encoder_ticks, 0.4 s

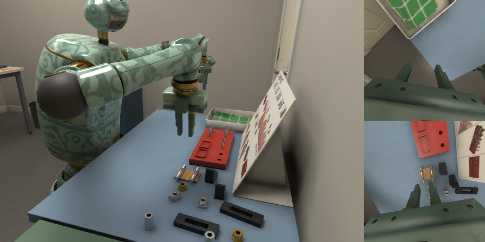R joints 126 73 -94 116 -114 116 -69, 460 -334 152, 3 11 -99, 96 -26 0, 21. L joints 116 50 -86 107 142 -122 36, 514 235 144, 0 -1 -100, -90 -44 0, 55. Torso joints 186. Base. Camera 467 -986 430, -2 93 -36, 100 3 2
3477,2880,974,3367,753,3372,1258,21,3365,2616,1068,3263,3660,658,2459,55,186,0,0,2048

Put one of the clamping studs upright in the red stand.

3376,3004,997,3387,898,3150,1255,21,3365,2616,1067,3263,3660,658,2460,55,187,0,0,2048
